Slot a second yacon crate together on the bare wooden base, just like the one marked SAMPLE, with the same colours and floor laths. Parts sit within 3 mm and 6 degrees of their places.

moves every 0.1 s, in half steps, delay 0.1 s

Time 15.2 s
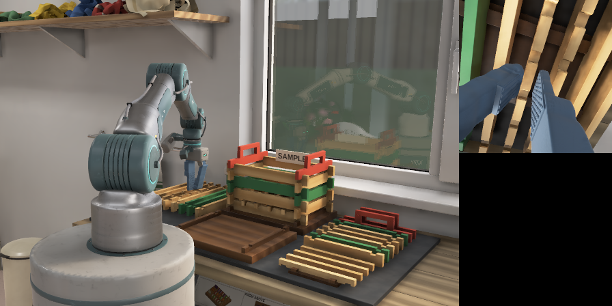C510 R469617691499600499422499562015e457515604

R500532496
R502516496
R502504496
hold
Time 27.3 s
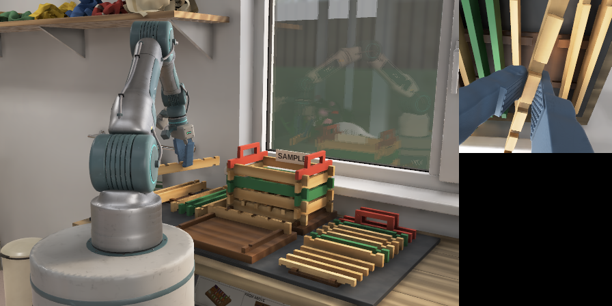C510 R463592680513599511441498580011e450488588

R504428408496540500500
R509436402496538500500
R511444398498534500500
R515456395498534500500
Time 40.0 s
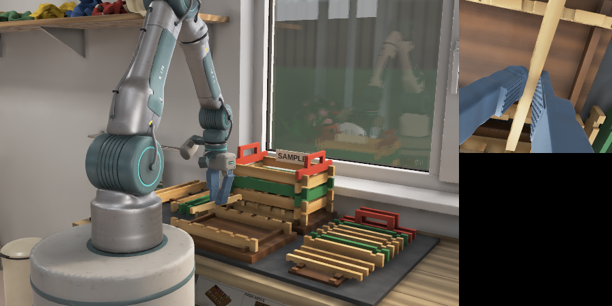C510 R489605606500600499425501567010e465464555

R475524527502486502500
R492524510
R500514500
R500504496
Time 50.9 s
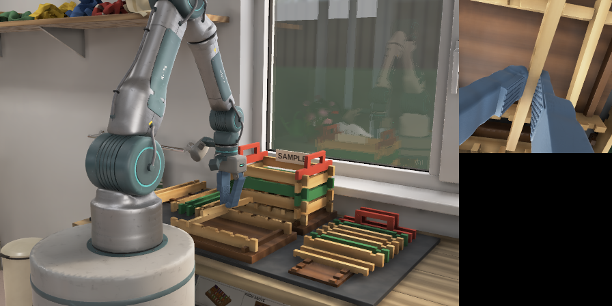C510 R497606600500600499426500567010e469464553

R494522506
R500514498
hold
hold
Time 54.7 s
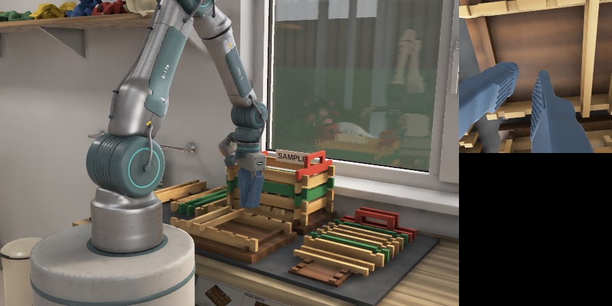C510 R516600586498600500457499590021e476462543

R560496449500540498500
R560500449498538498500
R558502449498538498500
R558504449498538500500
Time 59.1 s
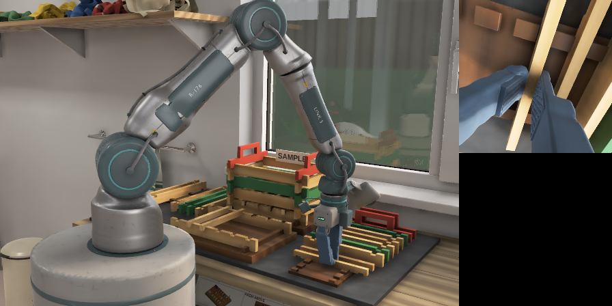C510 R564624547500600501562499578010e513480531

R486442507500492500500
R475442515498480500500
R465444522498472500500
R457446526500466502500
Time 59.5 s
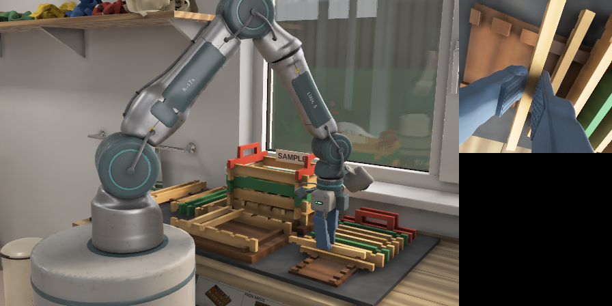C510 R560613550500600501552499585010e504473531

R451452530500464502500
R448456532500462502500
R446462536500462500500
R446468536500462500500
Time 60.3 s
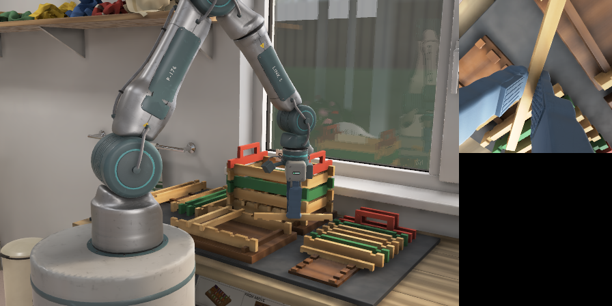C510 R539600564500600501500499600010e485462533

R448488540500462502500
R446492542500462500500
R448494544502462500500
R446498544502462500500
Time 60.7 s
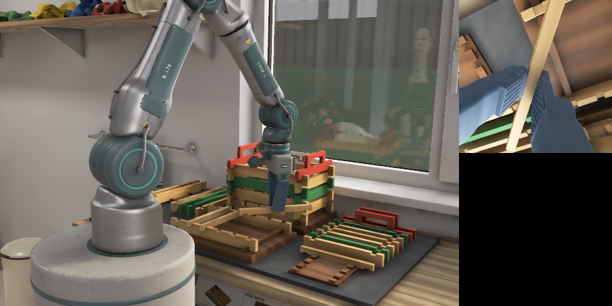C510 R529598572500600500472500596010e479461536

R448504546502462502500
R448506548500462502500
R448510550500462502500
R446516550502462500500
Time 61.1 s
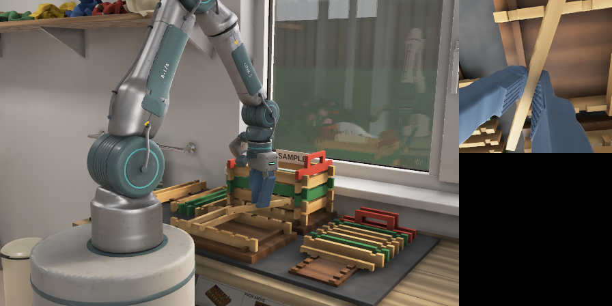C510 R519599581500600500450500586010e476461539

R448520548502462500500
R452522546502462502500
R460526540502466502500
R466528532502474502500
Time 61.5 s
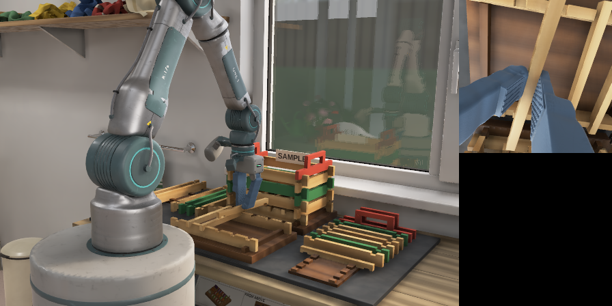C510 R509604591499600500428500569010e474462546

R479528517500486500500
R492524506
R500514498
R500504496502500500500
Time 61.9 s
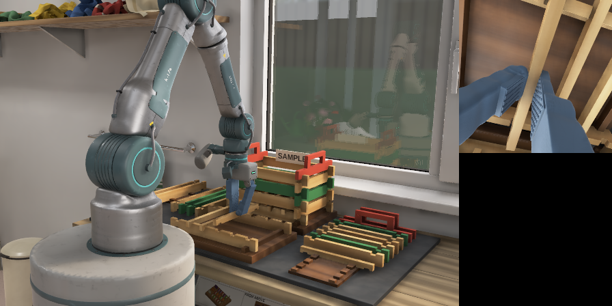C510 R506610595499600499422500562010e475466553

hold
hold
hold
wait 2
R500498496
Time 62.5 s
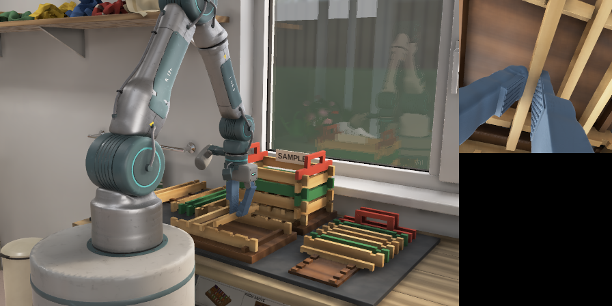C510 R506610594499600500422499562010e475465552

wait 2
R500496498
hold
R500502498
R500512498500498500500
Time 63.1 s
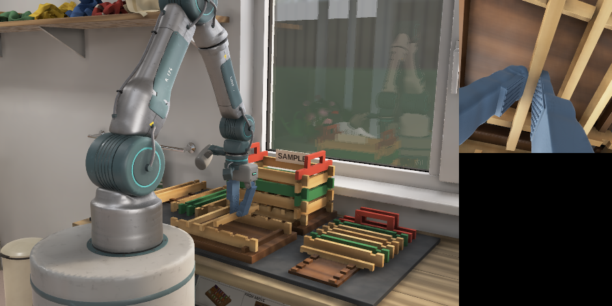C510 R506610594499600500422499562010e476466552

R500518500
R500518500
R498516498
R498514498
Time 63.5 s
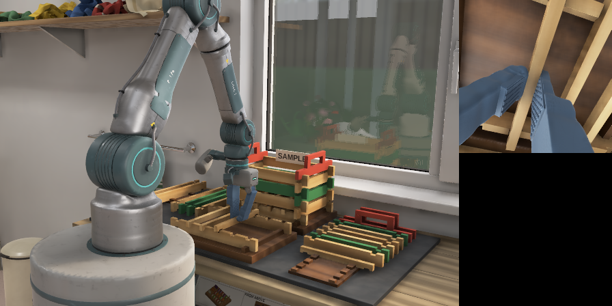C510 R506615594499600500421500562010e478468555

R498508498
hold
R500500498
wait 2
R498498498500500500510
R498498500
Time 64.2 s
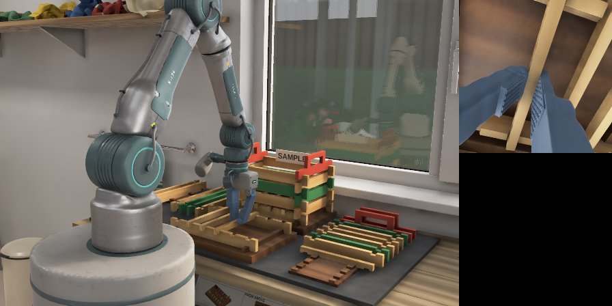C510 R506616594499600500421499562010e478468556

hold
hold
hold
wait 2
R498476498
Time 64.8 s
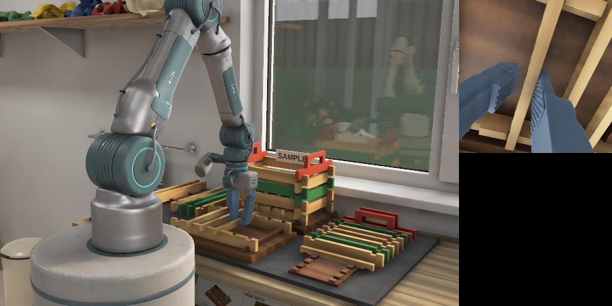C510 R506616595499600500421500562021e478468556

R500458496500502500500
R511450488500508500500
R523456481500518500500
R537462476500526500500
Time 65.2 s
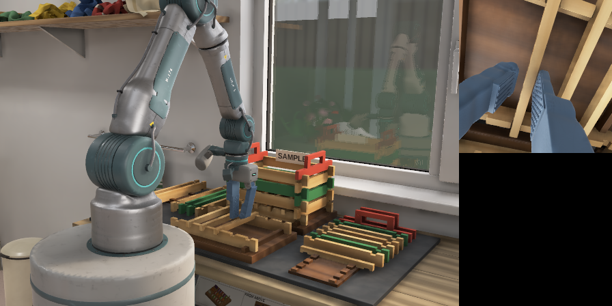C510 R507608594499600500424500565021e475464550

R545468470500532500500
R552474466500536500500
R554478462500538500500
R556482461500538500500
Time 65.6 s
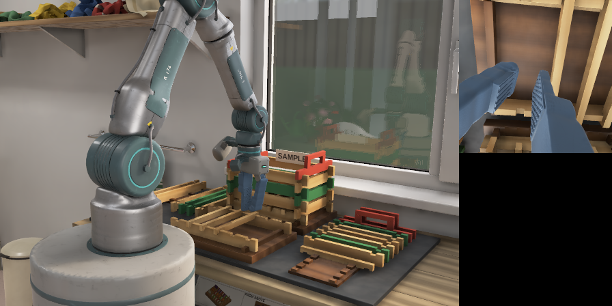C510 R517603588499600500441499581021e478463544

R558486461500538500500
R558490463498538498500
R558494461498538498500
R558498463500538498500
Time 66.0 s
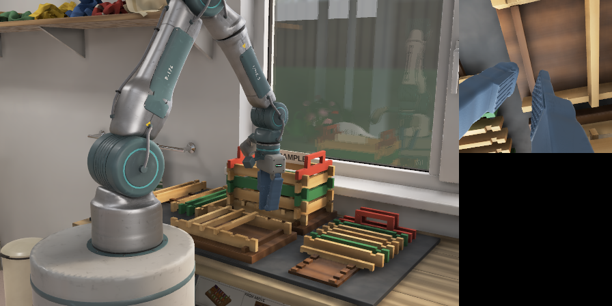C510 R529600580499600500465499594021e482463540

R558500461500538500500
R556502461498540500500
R556504463498540498500
R556506463500538498500
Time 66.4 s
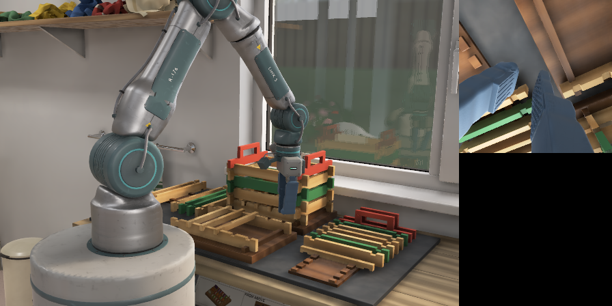C510 R541601572498600501493499600021e489465538

R558508463500536498500
R558508461500538498500
R556512463498538498500
R556514463498538498500
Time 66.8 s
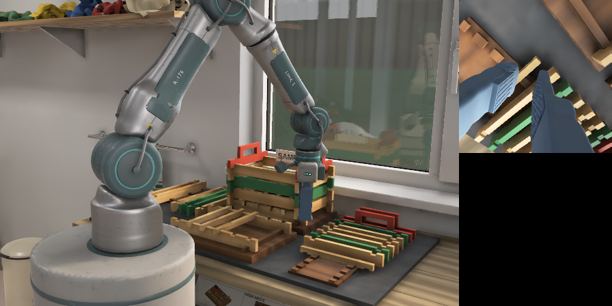C510 R553603565499600501521499598021e496469535

R556518465500538498500
R552518466500538498500
R546520468500538500500
R537522474498536500500
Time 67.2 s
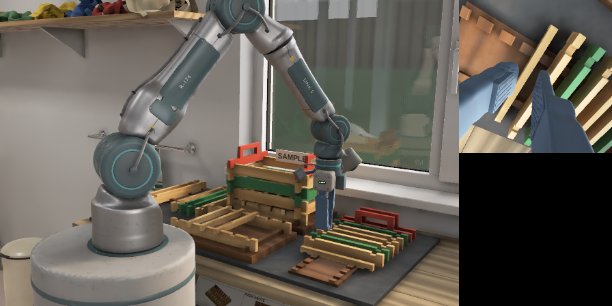C510 R563607559499600501544499590021e503472534

R529524479498530498500
R516522491500518498500
R504520496
R498512500
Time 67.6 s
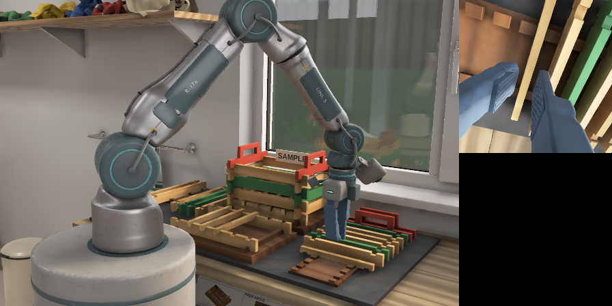C510 R570612554499600501562500578021e510478533

R496504500
hold
hold
hold
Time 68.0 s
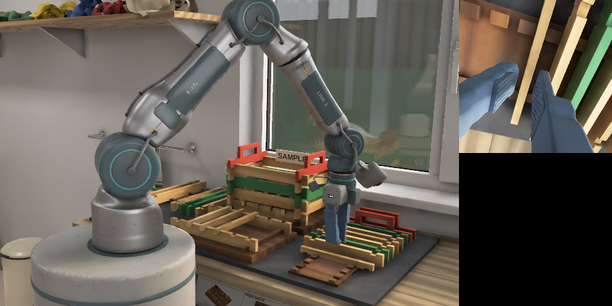C510 R570614554499600501562500579021e510478533

hold
R498498502
hold
R496498502
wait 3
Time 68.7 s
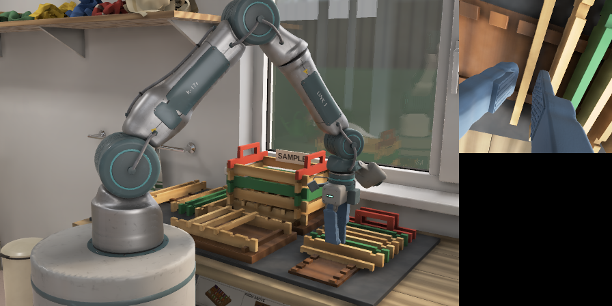C510 R570614555499600501562500579021e510478533

R498508500500500498500
R498524500
R498546500
R500556500
R498544498
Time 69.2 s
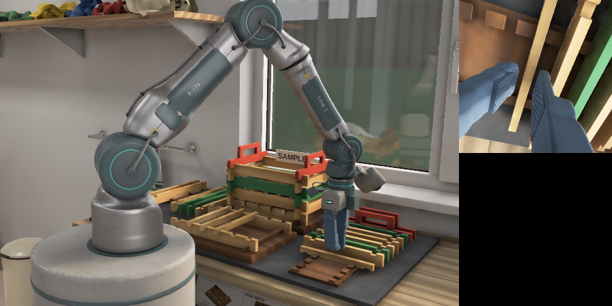C510 R570621555500600501562499579021e514482535

R494522496
hold
hold
hold
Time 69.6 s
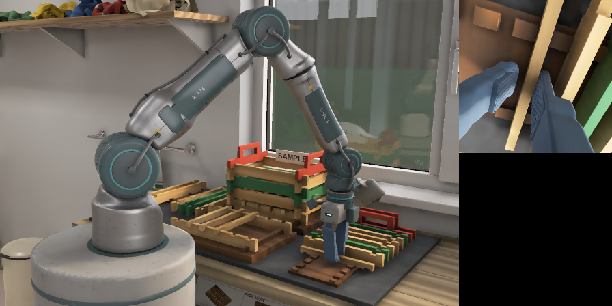C510 R569625554500600501562499579021e515484535

R498500500498500500479
hold
hold
hold
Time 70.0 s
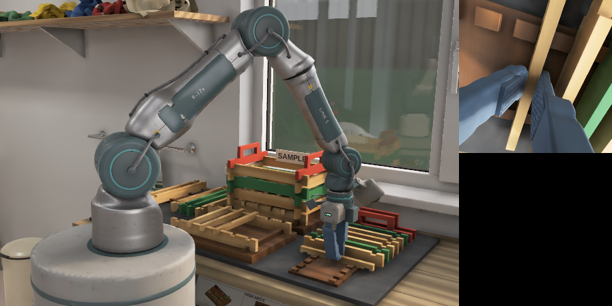C510 R569625554500600500562500579011e515484535

hold
hold
R498464500
R496430500
R490414504500492500500
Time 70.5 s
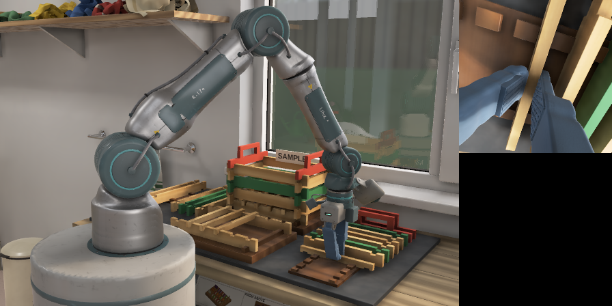C510 R570621554500600500562499579010e512480534

R480426509500484500500
R473436517500474500500
R467444520500468500500
R463452522500464500500
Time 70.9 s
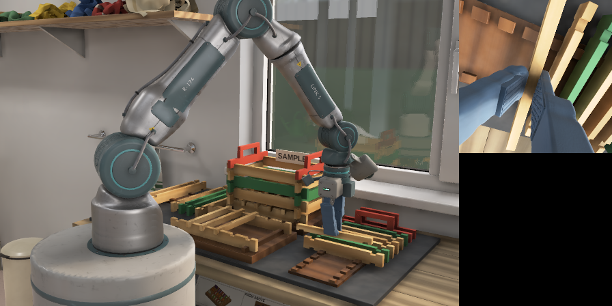C510 R566607556501600501550499586010e502472533

R459462522500464502500
R457468526500462502500
R455476526500462502500
R453480528500462500500
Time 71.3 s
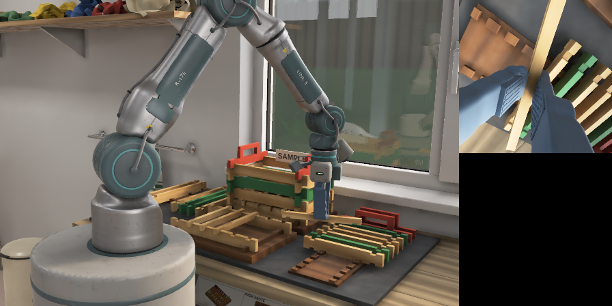C510 R558599561500600500525499597010e494467533

R451486528500462500500
R451490528500462500500
R451492528500462502500
R451496528500462502500
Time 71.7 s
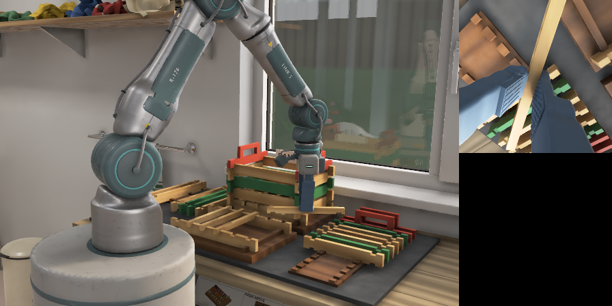C510 R549597566501600500501500600010e489465534

R451498530500460500500
R449500530502460500500
R449502530502462502500
R449506530500462502500
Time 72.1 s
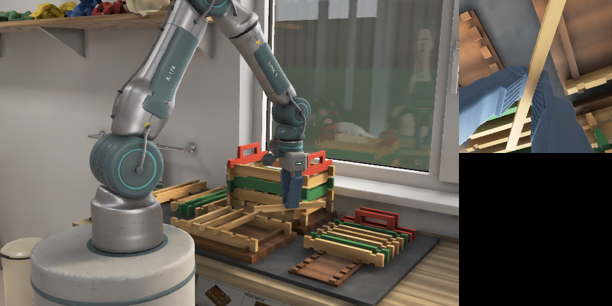C510 R538597573501600500470500595010e483462537

R446510532500462500500
R444514531500462500500
R444516531502462502500
R447522530500462502500
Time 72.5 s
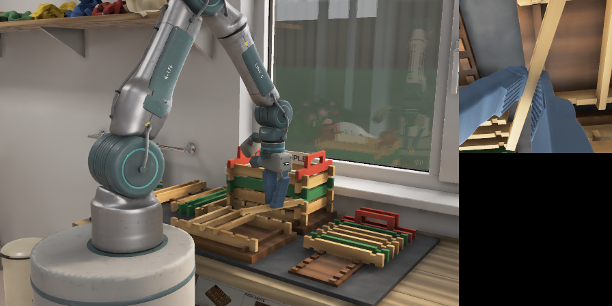C510 R527600580501600500445500583010e479462541

R451524530500462502500
R455526526502464500500
R463528520502470500500
R478528509502482502500
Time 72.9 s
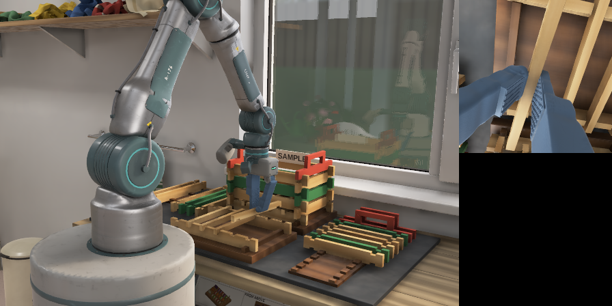C510 R518605585500600500426500568010e478463545

R492526502500494502500
R498514498
R498504498
hold
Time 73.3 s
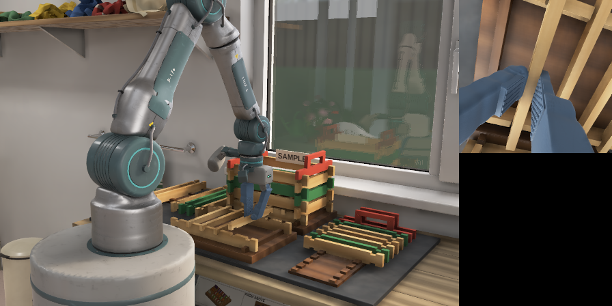C510 R515610587499600500421499562010e480466548

hold
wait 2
R500498498
R502498496
hold
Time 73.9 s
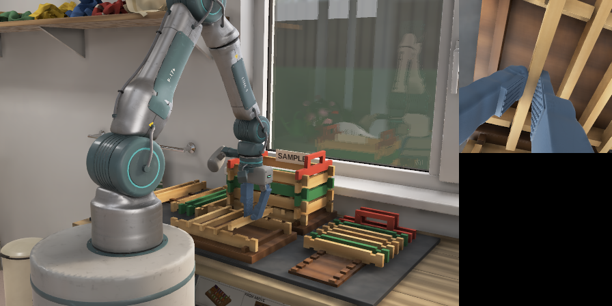C510 R516610587499600500421499562010e480466548

hold
hold
R498506498
R498516498
R498520498
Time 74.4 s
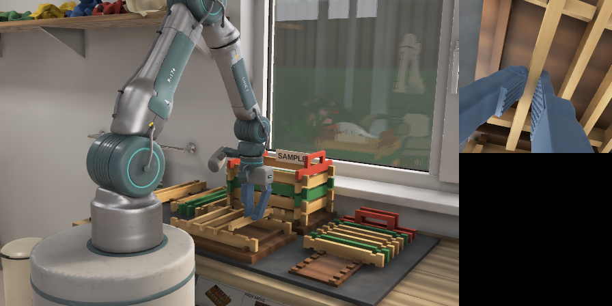C510 R516611586499600500421499562010e481466549

R498518500
R498514498
R500512498
R500506498502500500500
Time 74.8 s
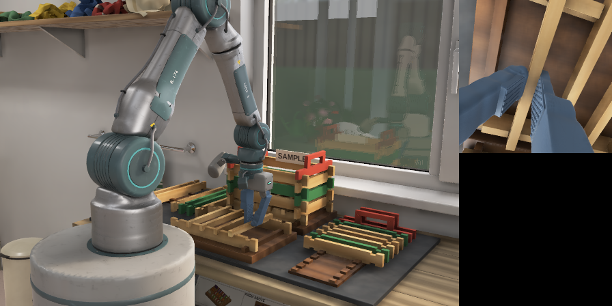C510 R516615587499600500421499562010e483468551

hold
hold
R498498500500500498510
R496498500
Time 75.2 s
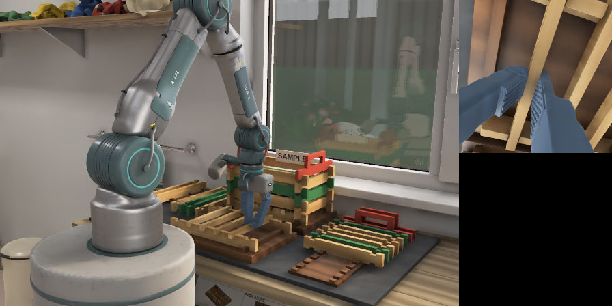C510 R516616586499600500421499562010e484468552

hold
hold
hold
hold
hold
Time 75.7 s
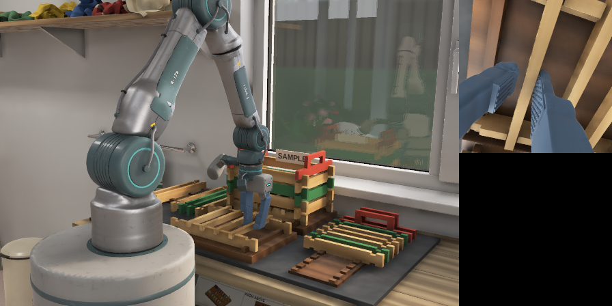C510 R515616587500600500421500562021e483468552

R498476498
R500458498500502500500
R508450492500512500500
R519458485500524500500
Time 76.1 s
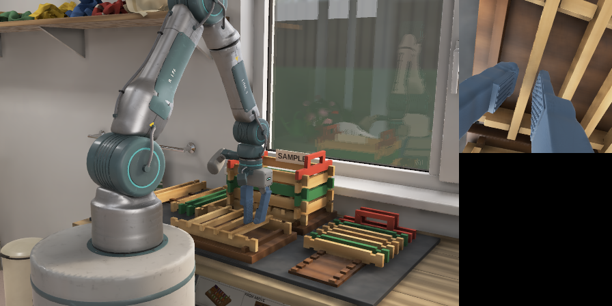C510 R516609586500600500423500564021e480465548

R531464479500532500500
R537470474500536500500
R541476472500538500500
R541480472500540500500
